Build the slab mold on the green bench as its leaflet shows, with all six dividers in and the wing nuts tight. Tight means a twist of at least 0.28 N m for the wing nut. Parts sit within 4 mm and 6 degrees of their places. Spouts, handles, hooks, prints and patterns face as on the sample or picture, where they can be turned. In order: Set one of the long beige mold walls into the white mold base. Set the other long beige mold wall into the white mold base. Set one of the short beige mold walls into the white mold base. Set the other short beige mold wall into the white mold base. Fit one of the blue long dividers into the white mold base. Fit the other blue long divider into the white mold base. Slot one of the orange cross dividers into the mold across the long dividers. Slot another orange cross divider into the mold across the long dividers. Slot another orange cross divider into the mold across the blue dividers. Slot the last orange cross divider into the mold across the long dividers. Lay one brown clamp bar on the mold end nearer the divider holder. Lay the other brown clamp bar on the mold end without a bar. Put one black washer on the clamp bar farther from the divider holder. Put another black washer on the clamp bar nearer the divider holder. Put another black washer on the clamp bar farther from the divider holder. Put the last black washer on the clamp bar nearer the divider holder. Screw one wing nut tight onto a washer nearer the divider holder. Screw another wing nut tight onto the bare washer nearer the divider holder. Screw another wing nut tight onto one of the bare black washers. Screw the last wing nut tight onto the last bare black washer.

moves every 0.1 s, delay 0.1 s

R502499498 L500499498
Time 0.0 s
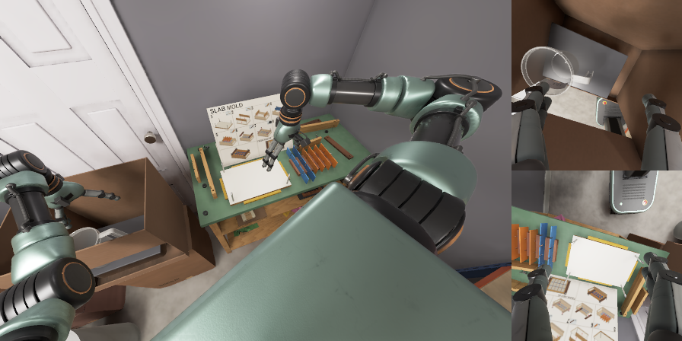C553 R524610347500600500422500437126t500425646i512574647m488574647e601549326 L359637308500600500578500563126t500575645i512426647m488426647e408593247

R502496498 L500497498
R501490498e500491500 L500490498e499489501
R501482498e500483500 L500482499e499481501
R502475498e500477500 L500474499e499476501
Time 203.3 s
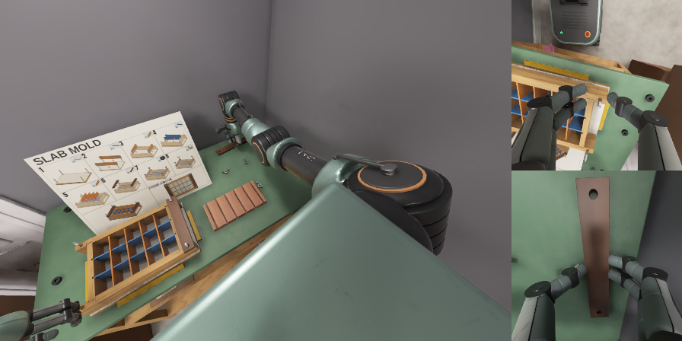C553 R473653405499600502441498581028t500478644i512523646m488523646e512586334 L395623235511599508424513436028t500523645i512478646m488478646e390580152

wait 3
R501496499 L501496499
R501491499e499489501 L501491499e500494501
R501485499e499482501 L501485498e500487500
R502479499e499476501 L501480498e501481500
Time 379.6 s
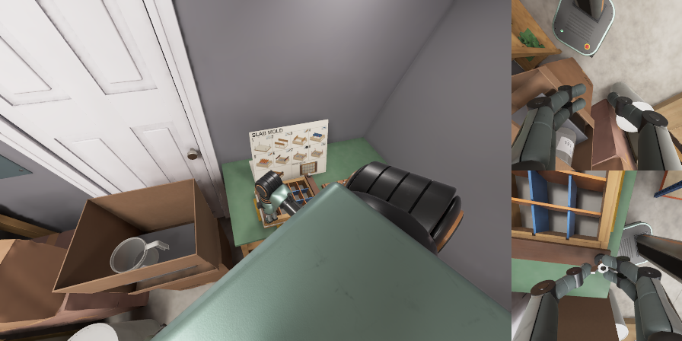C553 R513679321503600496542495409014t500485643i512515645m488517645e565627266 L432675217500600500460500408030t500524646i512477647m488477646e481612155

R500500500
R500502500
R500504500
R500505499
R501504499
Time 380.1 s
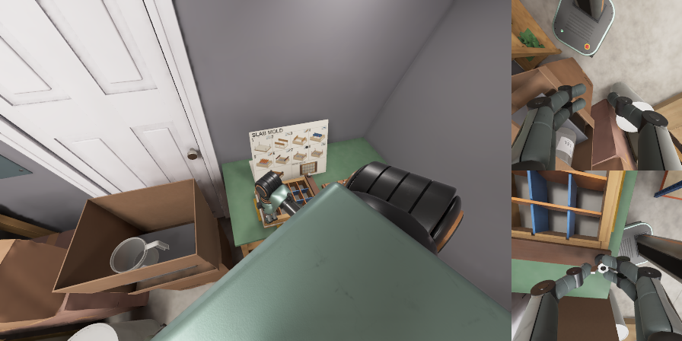C553 R513680321503600496542495409014t500485643i512515645m488517645e565627266 L432675217500600500460500408030t500524646i512477647m488477646e481613155

R500504499
R500503500
R500499499
hold
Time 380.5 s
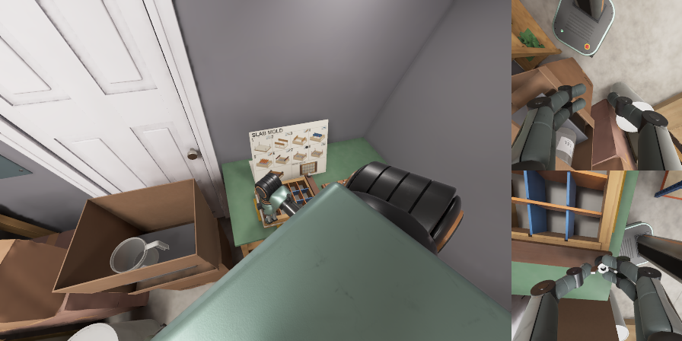C553 R513681321503600496542495409013t500485643i512515645m488515645e564627265 L432675217500600500460500408030t500524646i512477647m488477646e481612155

hold
hold
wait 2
R499499499t500509497m500493498
R499499498501500500500t500505498i500496499m500496499
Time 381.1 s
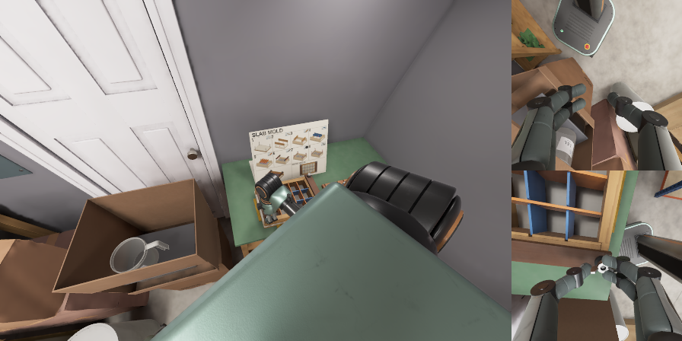C553 R513681321503600496542495409013t500485643i512515645m488515645e565627265 L432675217500600500460500408030t500524646i512477647m488477646e481612155

R498498496502500501500t500497500i500503500m500503500
R497497494502500502500t500491502i500508501m500508501
R496496492502500503500t500490502i500510501m500510502
R496496492502500502500t500491501i500509501
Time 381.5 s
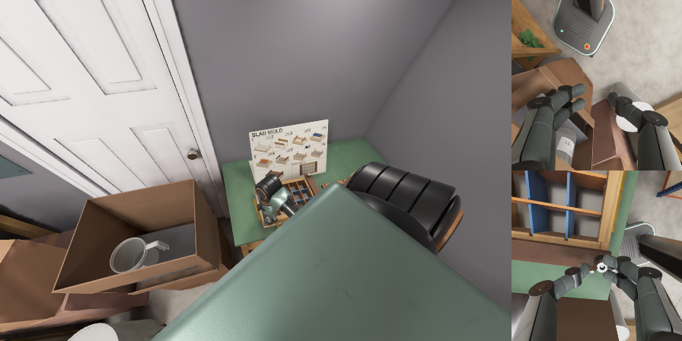C553 R512681320502600498542497409020t500481644i512518646m488517645e564627263 L432675217500600500460500408030t500524646i512477647m488477646e480612155

R497497495t500496501i500508501m500504501
R498498498t500499500
R499499496
R503500493500501501500i500499500
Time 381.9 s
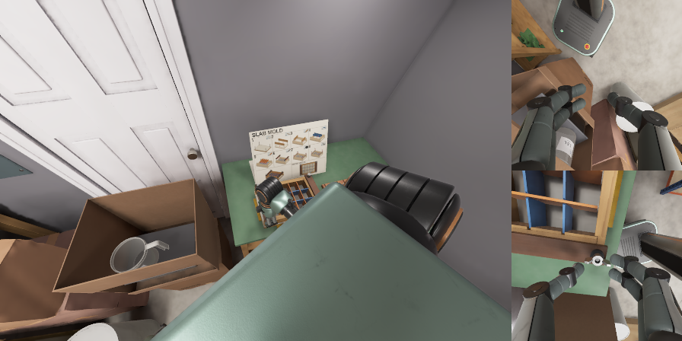C553 R511680318501600500542500409036t500473646i512527647m488525647e564627260 L432675217500600500460500408030t500524646i512477647m488477646e481613155

R514500496500506501500i500497500
R525500500500512500500
R525500496500515500500
R517500487500516500500
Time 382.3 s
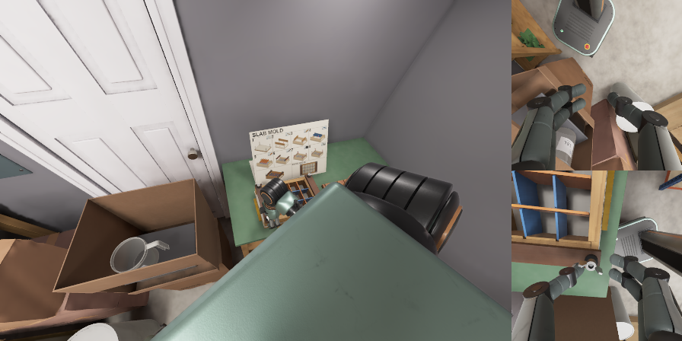C553 R516680317500600500535500406035t500473646i512526647m488525647e572624261 L432675217500600500460500408030t500524646i512477647m488477646e481613155

R506500479500516500500
R494499477500515500500t500503500
R484499480500515499500
R477499486500516499500t500504499
